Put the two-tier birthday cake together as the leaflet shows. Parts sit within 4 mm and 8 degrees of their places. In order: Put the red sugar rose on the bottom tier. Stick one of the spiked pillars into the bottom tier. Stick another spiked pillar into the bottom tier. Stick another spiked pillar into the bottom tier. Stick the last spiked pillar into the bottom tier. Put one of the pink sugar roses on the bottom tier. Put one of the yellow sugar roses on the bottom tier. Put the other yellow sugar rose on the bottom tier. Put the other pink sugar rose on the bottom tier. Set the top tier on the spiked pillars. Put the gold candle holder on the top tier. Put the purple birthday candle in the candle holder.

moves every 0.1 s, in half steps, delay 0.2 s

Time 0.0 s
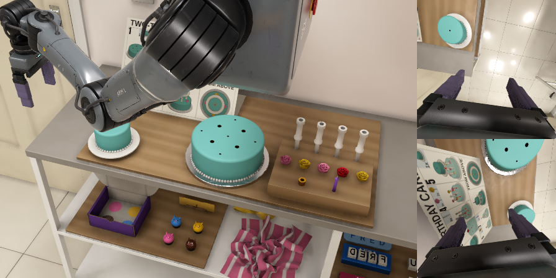C540 R482685587500600500470500405094e535569609 L395683517500600500470500405094e456641452

hold
B500501498
B501502493
B503504487
B505507480
B506509473
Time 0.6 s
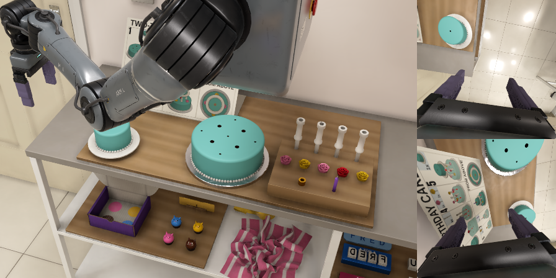C540 R483685587500600500469500405094e536569609 L396683518500600500469500405094e456641452

B507511466
B508513460
B510515454
B511516449
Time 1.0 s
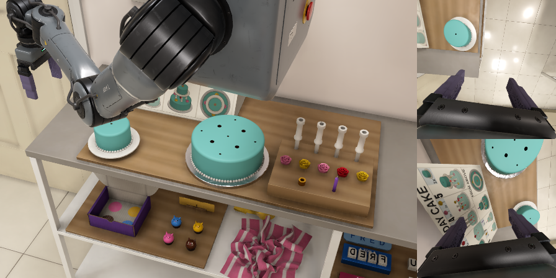C540 R489685588500600500462500408094e544569605 L397683526500600500462500408094e451641455

B512518444
B513519439
B514521434
B516522431
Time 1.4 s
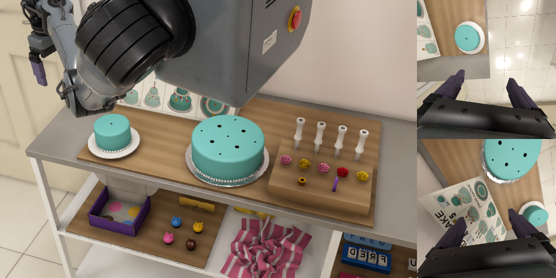C540 R504685587500600500446500416094e559569595 L402683542500600500446500416094e444641462

B516523428
B517523424
B518524422
B518525420
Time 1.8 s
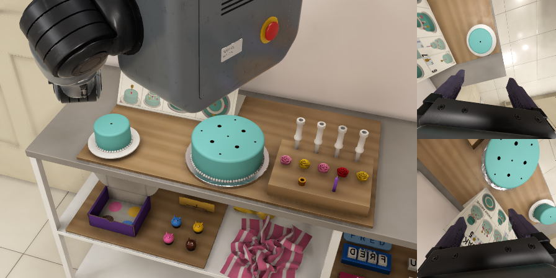C540 R521685581500600500429500430094e577569578 L412683560500600500429500430094e436641473

B518526419
B518526418
B518525418
B518525418
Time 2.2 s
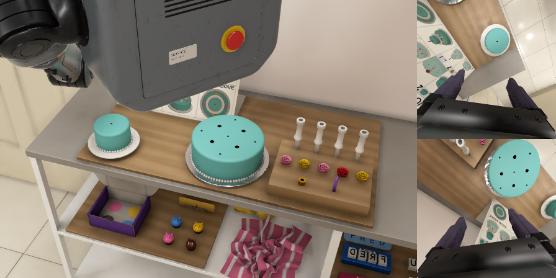C540 R539685571500600500413500450094e592569554 L428683578500600500413500450094e430641487

B518525419
B518525421
B517524423
B517524425
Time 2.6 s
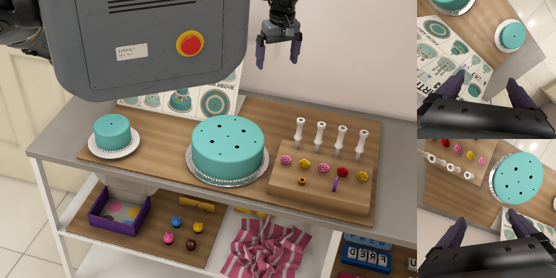C540 R553685558500600500404500470094e602569527 L446683589500600500404500471094e427641503

B516523429
B515522432
B514520436
B513518440
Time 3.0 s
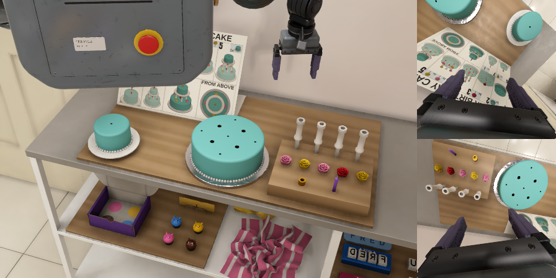C540 R564685542500600500400500493094e603569500 L467683597500600500400500494094e428641517

B512517445
B511516450
B509514457
B508512463
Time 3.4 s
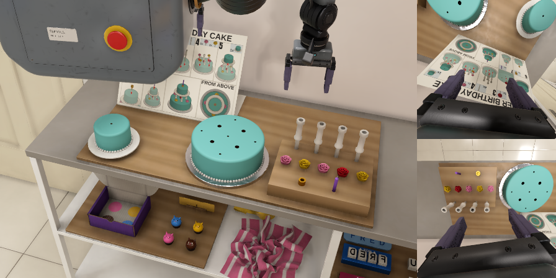C540 R570685526500600500401500514094e601569479 L487683600500600500401500514094e432641529

B507510468
B505508474
B503506481
B502504488
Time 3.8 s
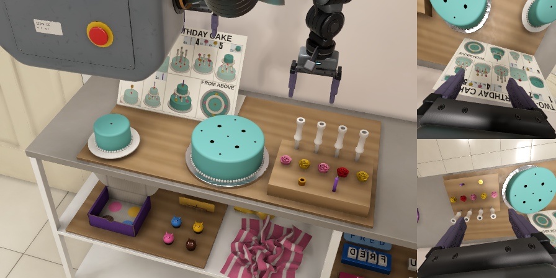C540 R572685517500600500403500525094e597569466 L497683600500600500403500525094e435641536

hold
hold
hold
hold
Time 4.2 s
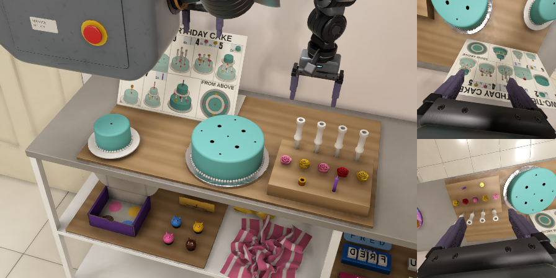C540 R572685515500600500404500528094e595569462 L500683600500600500404500528094e436641538

hold
L499500502502500501500
L495500511506504502500
L488498521512508503500
L480496534519512508500
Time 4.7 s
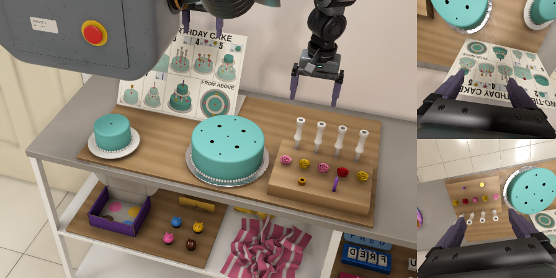C540 R572685515500600500404500528094e595569462 L500683600500600501404499528094e436642538

L475496543526516510500
L471494548532522511500
L474486553538526511500
L482476555545532511500
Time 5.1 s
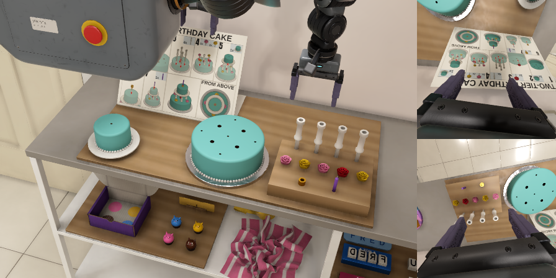C540 R572685515500600500404500528094e595569462 L495682608495598518408488538094e431643541

L488474549544538513500
L490482535544546515500e418502537
L497484518542552512500e409494540
L501490498538560511500e405486539
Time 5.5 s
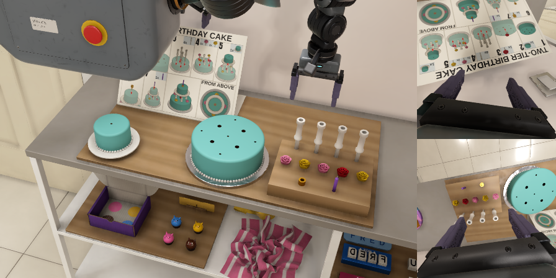C540 R572685515500600500404500528094e595569462 L492677619495586551423464553094e418644547

L502508473530564513500e406480537
L488534447518564516500e405474533
L468558424509564519500e400470527
L443580402498562522500e400466521
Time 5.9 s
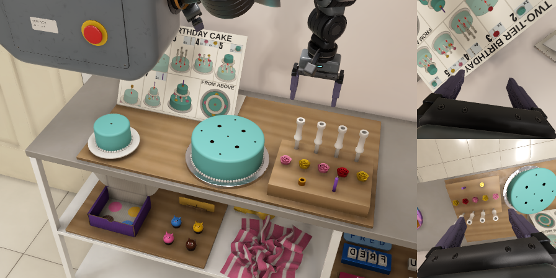C540 R572685515500600500404500528094e595569462 L491677617512571569452443567094e398641555

L415596386486558527500e402464513
L388600376477552529500e406460508
L368596368470544531500e410460501
L352584365464538531500e418460495
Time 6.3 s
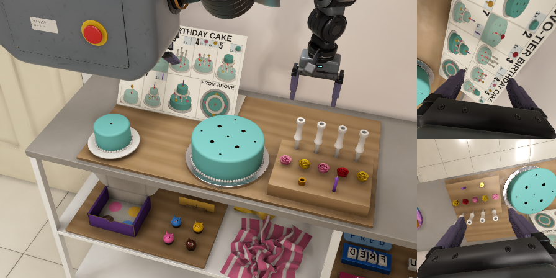C540 R572685515500600500404500528094e595569462 L479693596530575559497439579094e376634560

L347568368462530531500e425460493
L349552375464522529500e434464489
L363534385466518525500e444466486
L378520398468514524500e454470487
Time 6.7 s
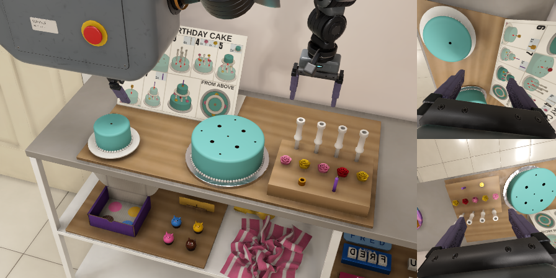C540 R572685515500600500404500528094e595569462 L448712566524593529534464587094e357625559

L399508416474508519500e467474490
L427502437479504515500e475482493
L452500459486504511500e485492494
L477500479494502507500e494496500
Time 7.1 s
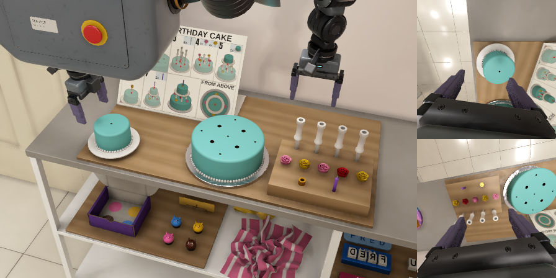C540 R572685515500600500404500528094e595569462 L418717541508600502547494588094e346618556

L493500494
hold
hold
hold
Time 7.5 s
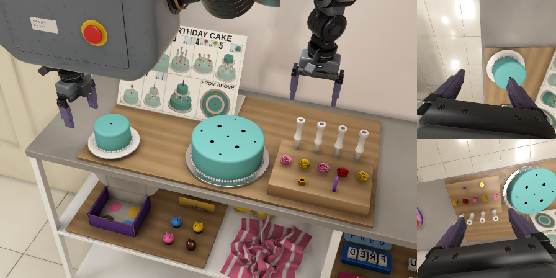C540 R572685515500600500404500528094e595569462 L413717537504600498548500588094e344616555

hold
R502500499
R507500498
R513498498501502498500
R518498497501504498500e500496494
R523500494501504498500e498492491
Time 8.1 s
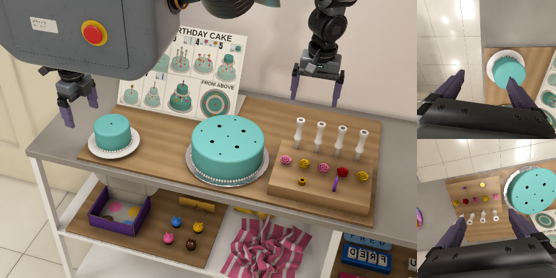C540 R573685515500600500404500528094e595569461 L414717537504600498548500588094e344616555

R528500491501504496500e498496485
R531498488501506496500e499500483
R532498489501506496500e499500481
R535500487501506498500e498502477
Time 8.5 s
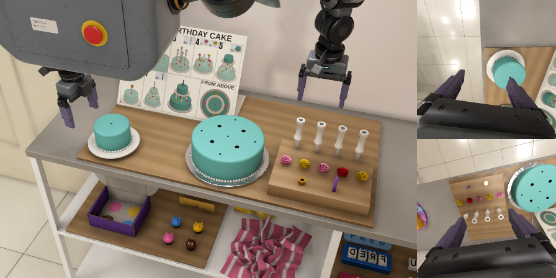C540 R578685513502600500405502531094e595569458 L414717537504600498548500588094e344617555

R536502483499506498500e499504475
R537502482501506496500e498506472 L500500500
R535504481501508498500e498508472
R533506480501508498500e498510472
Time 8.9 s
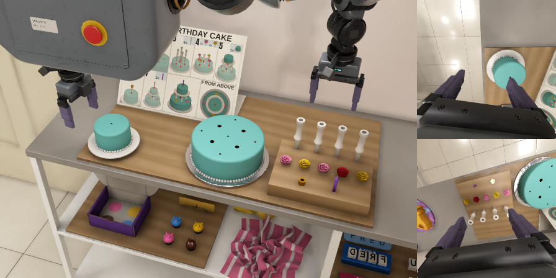C540 R586685510504600501406504535094e595569453 L414717537504600498548500588094e344616555

R530510482501506498500e498512477
R528512483500506500500e499516475
R524514482e498520477
R519518485501504502500e498520479
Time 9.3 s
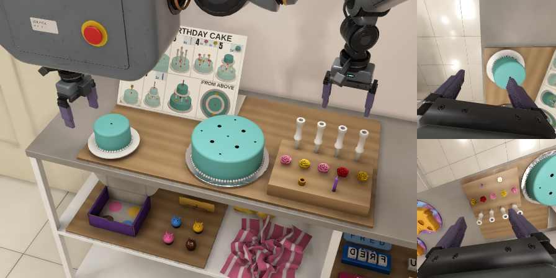C540 R592686507505600501408504540094e594571447 L414717537504600498548500588094e344616555

R516520488501504502500e499522483
R515520490e499528489
R510522493499500502500e500526487
R506524495501500504500e500526492
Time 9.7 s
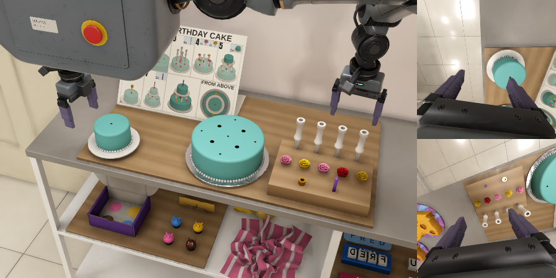C540 R598690503504600502410503543094e594576443 L414717537504600498548500588094e344616555

R504524499e500522500
R502524501499498502500e499524502 Le498502499
R501522502499496502500e501522502
R502520509499494502500
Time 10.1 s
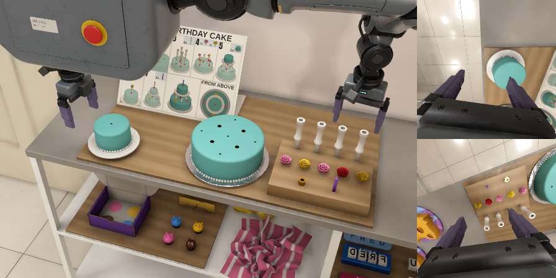C540 R599695502502600502410501543094e594582441 L414717537504600498548500588094e344616555

R500520506499494502500
R500516508499494502500
R502514509499494502500
R502512513500494500500e503516511
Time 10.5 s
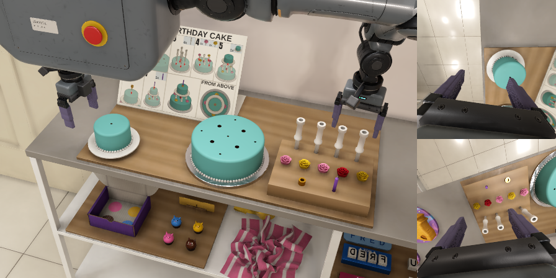C540 R599700503500600502408499540094e594587443 L414717537504600498548500588094e344617555

R503512511500494500500e504508514
R502510513500494500500e506502516
R504506509498494499500
R504504507498496499500
